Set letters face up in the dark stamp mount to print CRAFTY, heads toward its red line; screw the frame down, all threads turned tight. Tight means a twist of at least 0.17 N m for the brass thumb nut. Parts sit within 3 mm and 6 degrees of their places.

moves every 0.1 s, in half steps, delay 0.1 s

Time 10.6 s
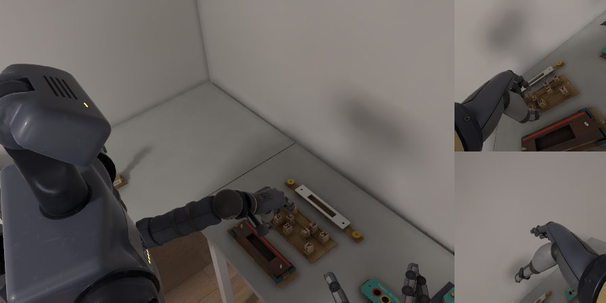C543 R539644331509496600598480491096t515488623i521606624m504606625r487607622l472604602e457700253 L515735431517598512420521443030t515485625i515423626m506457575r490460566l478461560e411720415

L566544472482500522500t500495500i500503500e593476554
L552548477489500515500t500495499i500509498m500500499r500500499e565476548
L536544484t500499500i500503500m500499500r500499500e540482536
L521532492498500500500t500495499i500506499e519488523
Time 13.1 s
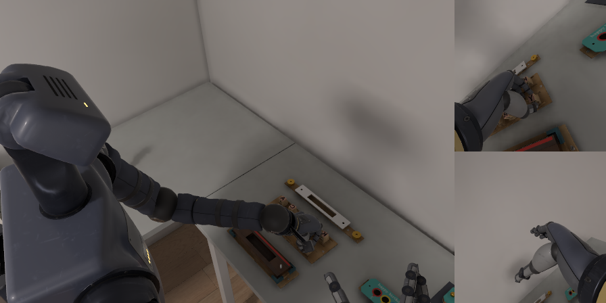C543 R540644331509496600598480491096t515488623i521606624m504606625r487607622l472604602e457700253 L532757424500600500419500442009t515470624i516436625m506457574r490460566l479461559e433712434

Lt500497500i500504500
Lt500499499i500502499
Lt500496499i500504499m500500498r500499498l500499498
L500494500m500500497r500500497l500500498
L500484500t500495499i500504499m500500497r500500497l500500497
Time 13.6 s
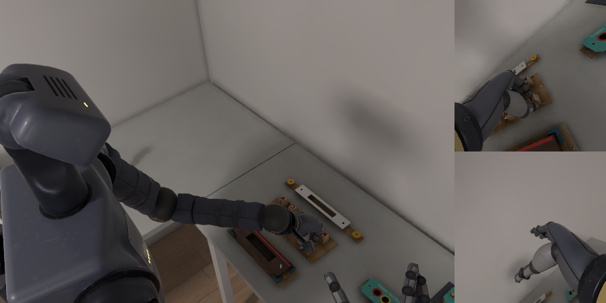C543 R540644331509496600598480491096t515488623i521606624m504606625r487607622l472604602e457700253 L532757424500600500419500442006t515469624i516438625m506456574r490460565l479461559e433712434

L500468500t500495499i501505499m500500497r500500497l500500498
L500456500m500500497l500499498
L483454506m500500497r500499498
L452460514
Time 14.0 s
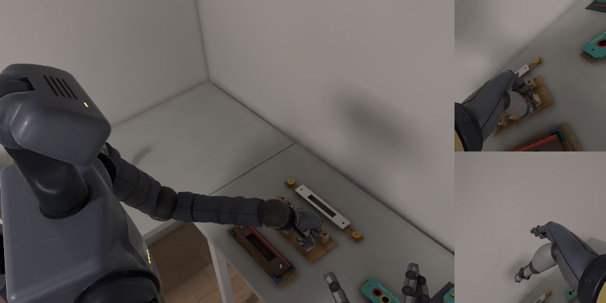C543 R540644331509496600598480491096t515488623i521606624m504606625r487607622l472604602e457700253 L532751424500600500419500442005t515468624i516439626m506456570r490460562l479461556e434711434

L423474522
L406490528
L396498530e405498543
L396500530
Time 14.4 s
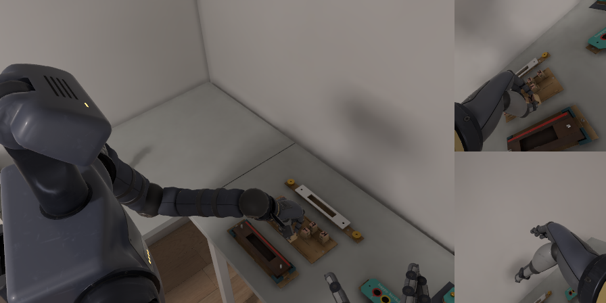C543 R540644331509496600598480491096t515488623i521606624m504606625r487607622l472604602e457700253 L517745428500600500419500442005t515468624i516439626m506456568r490459561l479460555e421712440

L404504528
L417508524
L438512517
L461516510
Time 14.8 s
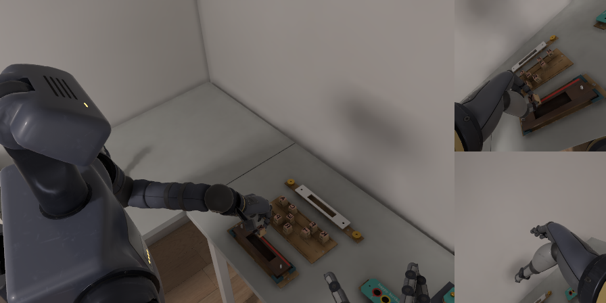C543 R539644332509496600598480491096t515488623i521606624m504606625r487607622l472604602e457700253 L497745434501600500419500442005t515468624i516439626m506456568r490459561l479460555e401710448

L483516506
L494510501500500502500
L500504500
hold
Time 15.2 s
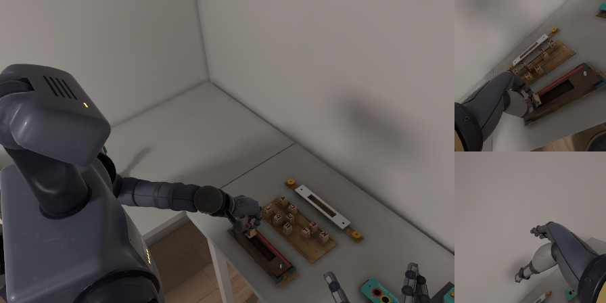C543 R540644332509496600598480491096t515488623i521606624m504606625r487607622l472604602e457700253 L491748436500600500419500442005t515468624i516439626m506456568r490459561l479460555e395708449

L500500500
hold
hold
L500506498500498498500
L500512498501498496500
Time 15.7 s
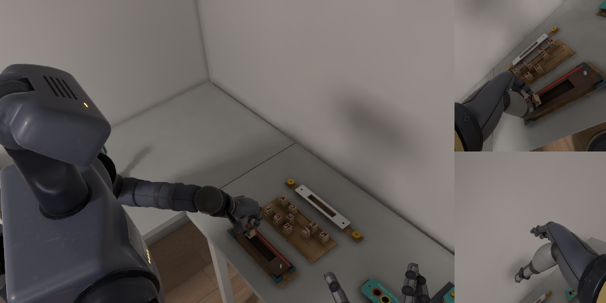C543 R540644332509496600598480491096t515488623i521606624m504606625r487607622l472604602e457700253 L491748436500600500419500442005t515468624i516439626m506456568r490459561l479460555e395708449

L500516498502498498500
L500518498
L500518500
L498516502
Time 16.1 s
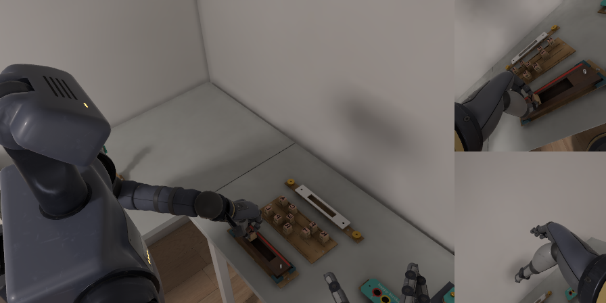C543 R539644331509496600598480491096t515488623i521606624m504606625r487607622l472604602e457700253 L491752436501600501419501441005t515468624i516439626m506456568r490459561l479460555e394709448

L497512505
L495506507
L497502505
hold
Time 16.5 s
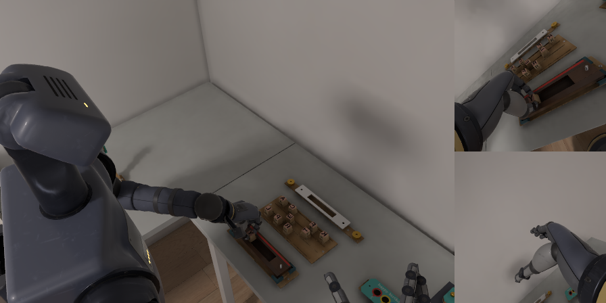C543 R540644331509496600598480491096t515488623i521606624m504606625r487607622l472604602e457700253 L491754437501600501419501441005t515468624i516439626m506456568r490459561l479460555e393709448

L500502500
hold
hold
hold
